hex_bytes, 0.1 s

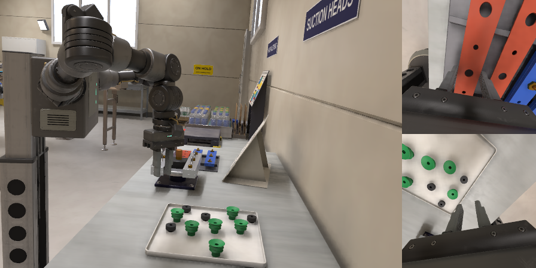R -90 284 945, 0 100 0, -74 0 -67, 27. L -136 421 1736, 0 100 0, 100 0 -9, 47. Base. Camera 450, 1 18 98, 100 -7 0

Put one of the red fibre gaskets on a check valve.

800800800800800800C1077380E733800800800A81800800800
